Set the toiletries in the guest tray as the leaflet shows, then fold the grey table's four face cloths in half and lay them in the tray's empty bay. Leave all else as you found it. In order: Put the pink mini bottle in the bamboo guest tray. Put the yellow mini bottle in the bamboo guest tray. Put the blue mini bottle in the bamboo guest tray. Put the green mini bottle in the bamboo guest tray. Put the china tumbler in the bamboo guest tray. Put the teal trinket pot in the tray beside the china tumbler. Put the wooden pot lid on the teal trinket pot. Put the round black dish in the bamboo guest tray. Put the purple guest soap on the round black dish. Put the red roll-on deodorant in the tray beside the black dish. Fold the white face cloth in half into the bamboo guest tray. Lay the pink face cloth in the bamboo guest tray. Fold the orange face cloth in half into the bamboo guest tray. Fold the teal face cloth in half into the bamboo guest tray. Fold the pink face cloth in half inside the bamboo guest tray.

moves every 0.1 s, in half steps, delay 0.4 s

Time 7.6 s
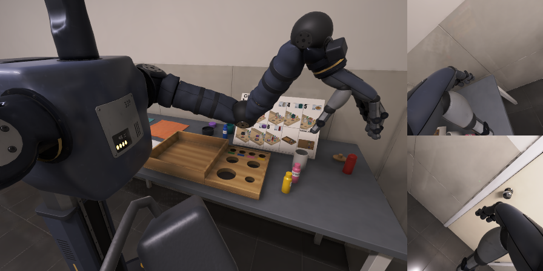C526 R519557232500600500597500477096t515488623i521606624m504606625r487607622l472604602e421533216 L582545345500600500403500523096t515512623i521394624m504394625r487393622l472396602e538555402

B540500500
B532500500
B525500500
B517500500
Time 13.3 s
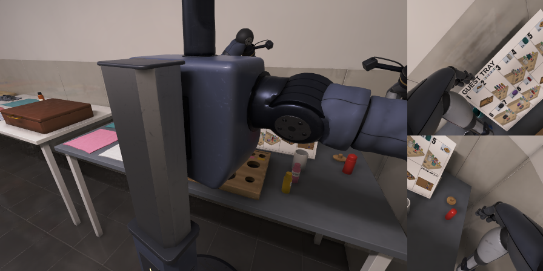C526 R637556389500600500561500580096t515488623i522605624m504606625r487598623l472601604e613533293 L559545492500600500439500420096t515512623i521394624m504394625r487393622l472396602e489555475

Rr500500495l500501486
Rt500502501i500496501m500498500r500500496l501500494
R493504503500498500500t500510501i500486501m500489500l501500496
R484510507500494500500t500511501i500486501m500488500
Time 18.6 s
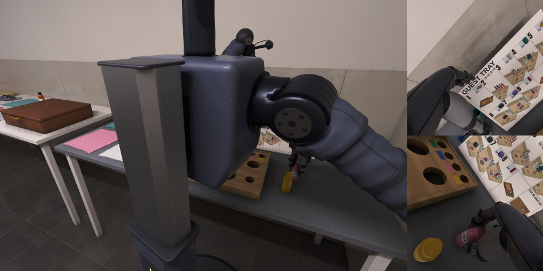C526 R591619411500600500494500600023t515527624i525564625m506564625r490540561l479540555e606575309 L559545492500600500439500420096t515512623i521394624m504394625r487393622l472396602e489555475

R500466500
R500450502
R492444509r500501499l500501499
R484444521500502500500
R468458541500504500500
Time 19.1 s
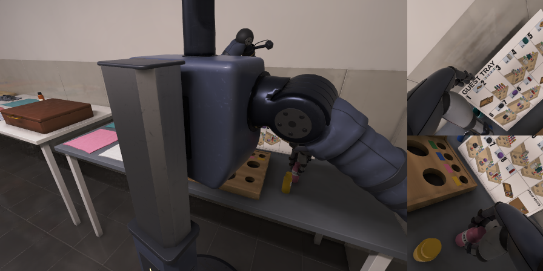C526 R591616411500600500494500600023t515527624i525564625m506564625r490540558l479540553e607573309 L559545492500600500439500420096t515512623i521394624m504394625r487393622l472396602e489555475

R457476559500504500500r499501499l500501499
R449490570500506500500
R446496573500506500500
R444500573500506500500
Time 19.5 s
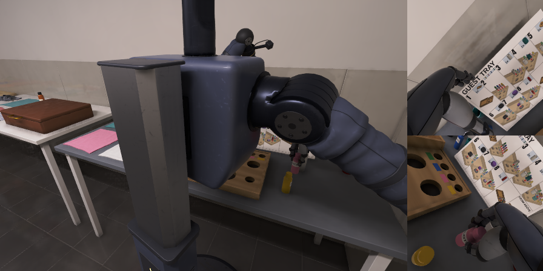C526 R588605414500600500495500600023t515527624i525564625m506564625r490541557l478541552e609575317 L559545492500600500439500420096t515512623i521394624m504394625r487393622l472396602e489555475

R444498573500506500500
R444498573500508500500
R444498573500508498500
R445500569500506498500
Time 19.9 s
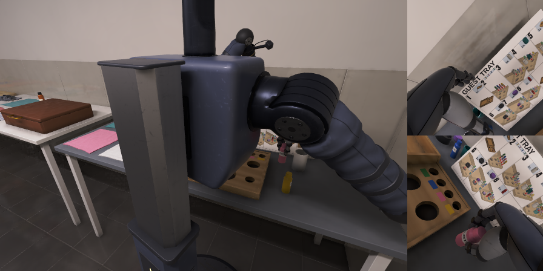C526 R577603429500600500499500600023t515527624i525564625m506564625r490542556l478542551e605584338 L559545492500600500439500420096t515512623i521394624m504394625r487393622l472396602e489555475

R449500566502504500500
R460506554502504500500t503518495r500501499
R470514539502504500500
R481522525
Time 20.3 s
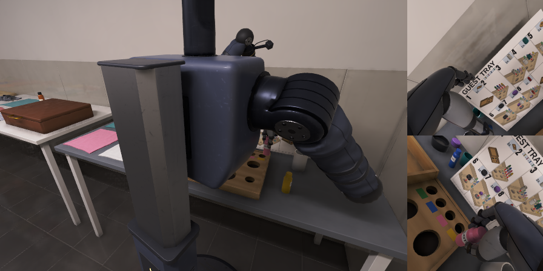C526 R565603445500600499504501600023t515527624i525564625m506564625r490542556l478542551e597588358 L559545492500600500439500420096t515512623i521394624m504394625r487393622l472396602e489555475

R487528514
R495528505500502500500
R498524502
R500514500
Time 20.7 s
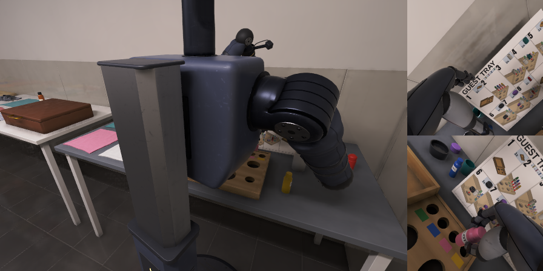C526 R557605455500600500507500600023t516527624i525564625m506564625r490543556l478542551e591590367 L559545492500600500439500420096t515512623i521394624m504394625r487393622l472396602e489555475

hold
hold
R500502498
R500508498
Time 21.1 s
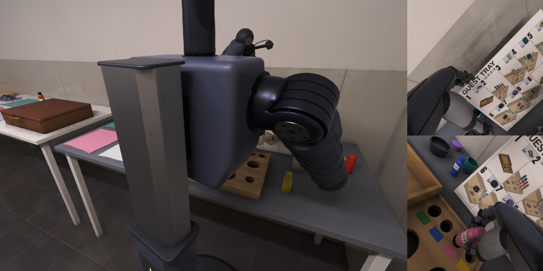C526 R556611457500600500508500600023t516527624i525564625m506564625r490543556l478542551e589591366 L559545492500600500439500420096t515512623i521394624m504394625r487393622l472396602e489555475

R500512498
R500514500
R500516500
R498516500
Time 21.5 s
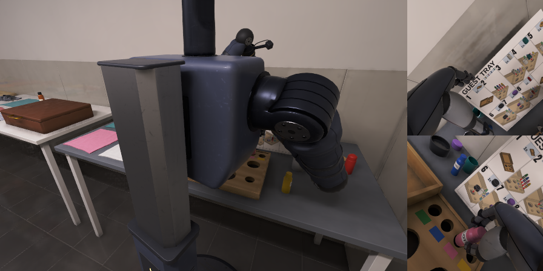C526 R557611457500600500508500600023t516527624i525564625m506564625r490543556l478542551e589592365 L559545492500600500439500420096t515512623i521394624m504394625r487393622l472396602e489555475

R500516500
R500514500
hold
hold
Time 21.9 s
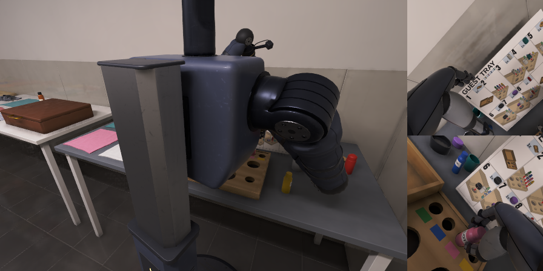C526 R557614457500600500508500600023t516527624i525564625m506564625r490543556l478542551e588593364 L559545492500600500439500420096t515512623i521394624m504394625r487393622l472396602e489555475

hold
Rt501509498i499495499m500496499
Rt500501500i500499500m500499500
Rt500498500i500502500m500501500
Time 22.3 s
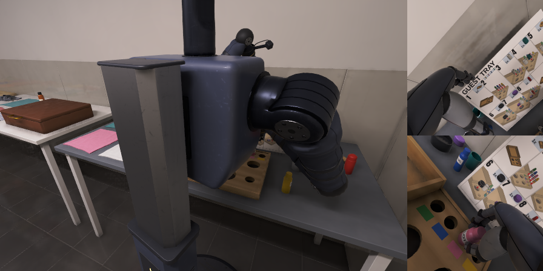C526 R557617457500600500508500600023t516527625i525565626m507564626r490543556l478542551e588593363 L559545492500600500439500420096t515512623i521394624m504394625r487393622l472396602e489555475

Rt500497500i500503500m500503500
Rt500497500i500504500m500504500
Rt500493500i500508500m500510500r500499502l500499501
Rt499488500i499514500m500515500r500498506l501497503
Rr500499504l500499504
Rt499494500r500499503l500499503
Ri500502500r500499505l500500506
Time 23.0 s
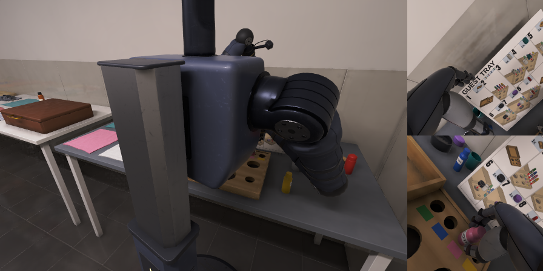C526 R557617457500600500508500600033t516522625i525570626m507569626r490542556l478542551e588593363 L559545492500600500439500420096t515512623i521394624m504394625r487393622l472396602e489555475

Rr500499505
Rl501499504
Rr500500502l501500501
hold
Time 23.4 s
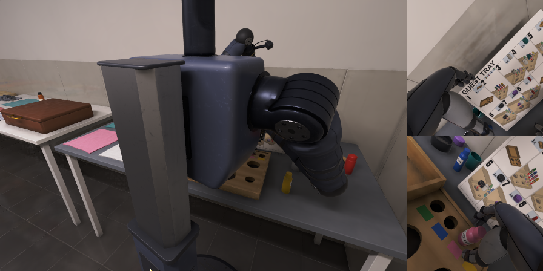C526 R557617457500600500508500600055t515512625i524581626m507582626r490540561l478540555e588593363 L559545492500600500439500420096t515512623i521394624m504394625r487393622l472396602e489555475

hold
R500490500
R500476500
R500458500
R500444498
R501434496500498500500
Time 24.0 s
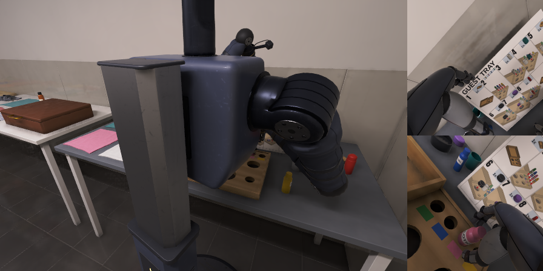C526 R557616456500600500508500600055t515512625i524581626m507582626r490540566l479539559e588593363 L559545492500600500439500420096t515512623i521394624m504394625r487393622l472396602e489555475

R502430490
R510442467500494500500
R518458444500490500500
R527478421498486500500
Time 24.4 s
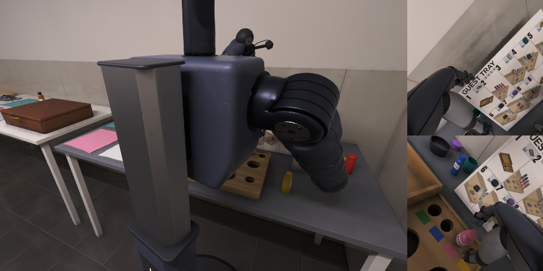C526 R557607456500600500508500600055t515512625i524581626m507582626r490540566l479539559e590590367 L559545492500600500439500420096t515512623i521394624m504394625r487393622l472396602e489555475

R531492408498482500500
R532500402500482500500
R530502402500482500500
R530502402498482502500
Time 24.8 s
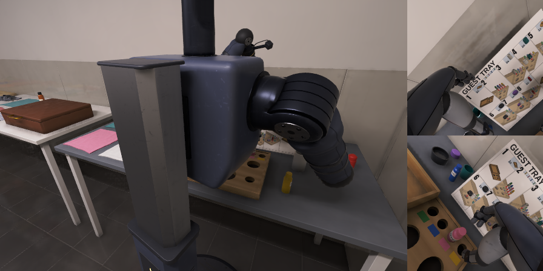C526 R559596448500600501502499600055t515512625i524581626m507582626r490540566l479539559e596588361 L559545492500600500439500420096t515512623i521394624m504394625r487393622l472396602e489555475

R532502402498482502500
R532502402498482500500
R532502404500482500500
R528510414500484500500
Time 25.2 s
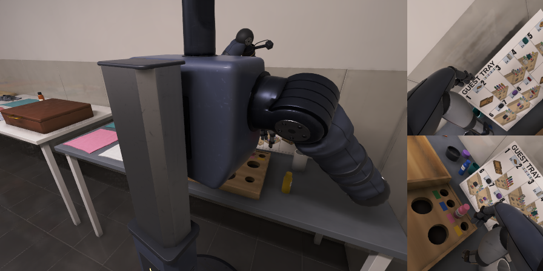C526 R566595427500600501489499599055t515512625i524581626m507582626r490540566l479539559e604585338 L559545492500600500439500420096t515512623i521394624m504394625r487393622l472396602e489555475

R524520425498486500500
R518534448498490502500
R512548470500494502500
R504558487
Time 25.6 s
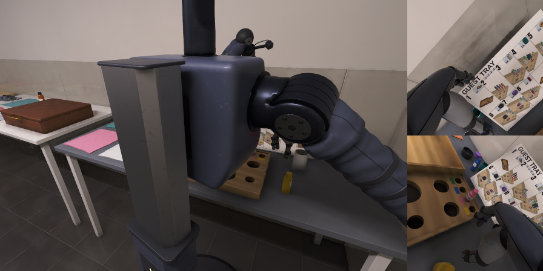C526 R573596407500600501476499597055t515512625i524581626m507582626r490540566l479539559e609572311 L559545492500600500439500420096t515512623i521394624m504394625r487393622l472396602e489555475

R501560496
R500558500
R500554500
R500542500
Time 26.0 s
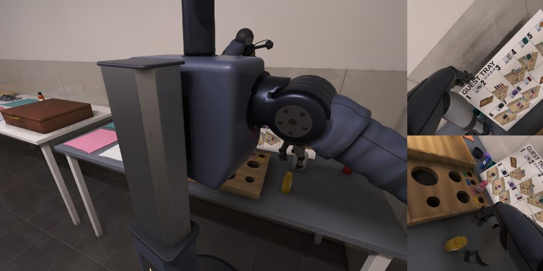C526 R576604397500600500470500595055t515512625i524581626m507582626r490540566l479539559e607564298 L559545492500600500439500420096t515512623i521394624m504394625r487393622l472396602e489555475

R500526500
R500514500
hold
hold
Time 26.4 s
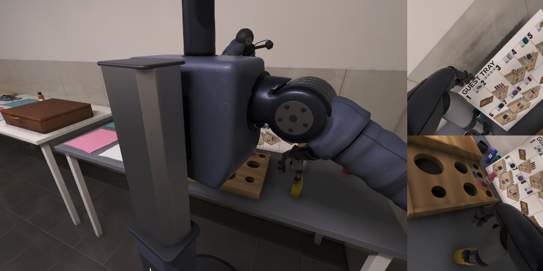C526 R576616397499600500470500595055t515512625i524581626m507582626r490540566l479539559e604568297 L559545492500600500439500420096t515512623i521394624m504394625r487393622l472396602e489555475

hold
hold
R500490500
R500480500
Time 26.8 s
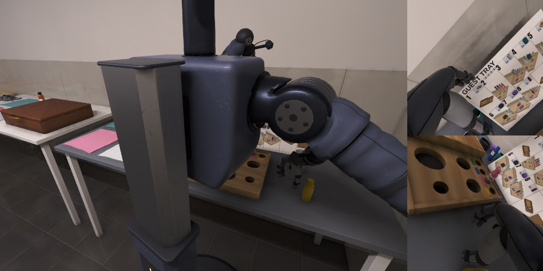C526 R576619397500600500470500595055t515512625i524581626m507582626r490540566l479539559e604569297 L559545492500600500439500420096t515512623i521394624m504394625r487393622l472396602e489555475

R500466500
R500456498
R500446498
R502442498
R514450490498506500500
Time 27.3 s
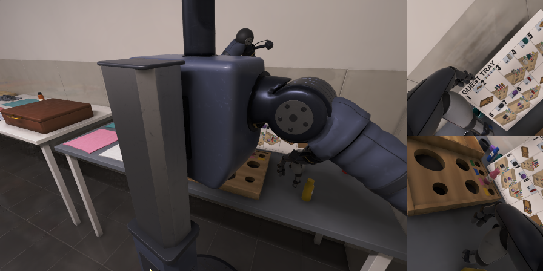C526 R576616397500600500470499595055t515512625i524581626m507582626r490540566l479539559e605567297 L559545492500600500439500420096t515512623i521394624m504394625r487393622l472396602e489555475

R528464479498512500500
R540482469500516500500
R545496465500518500500
R545502467500518500500
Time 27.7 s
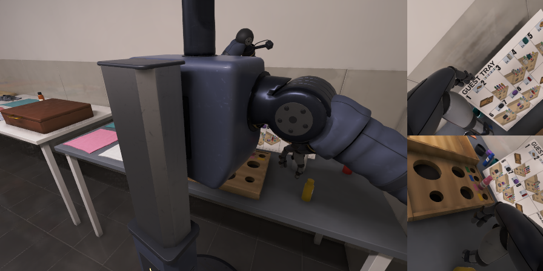C526 R577604396500600500471500596055t515512625i524581626m507582626r490540566l479539559e608561297 L559545492500600500439500420096t515512623i521394624m504394625r487393622l472396602e489555475

R540504473500516500500
R528502481500512500500
R517500487500508500500
R509500494
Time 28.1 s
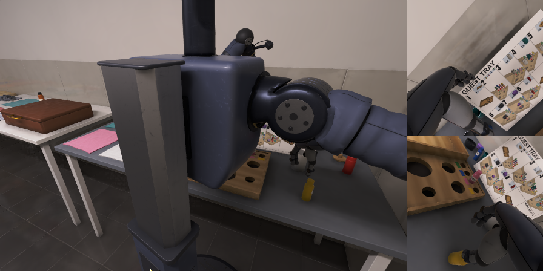C526 R587601389500600500484500599055t515512625i524581626m507582626r490540566l479539559e611536290 L559545492500600500439500420096t515512623i521394624m504394625r487393622l472396602e489555475

hold
hold
hold
R500510500
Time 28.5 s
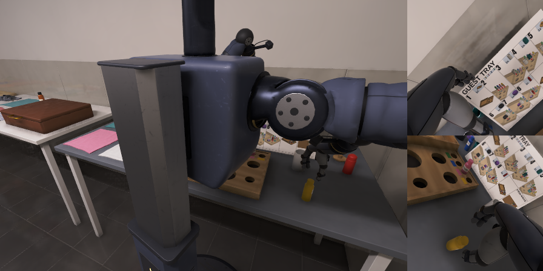C526 R591601386500600500490500600055t515512625i524581626m507582626r490540566l479539559e612518292 L559545492500600500439500420096t515512623i521394624m504394625r487393622l472396602e489555475

R498522500
R498538500
R500550498
R502554500
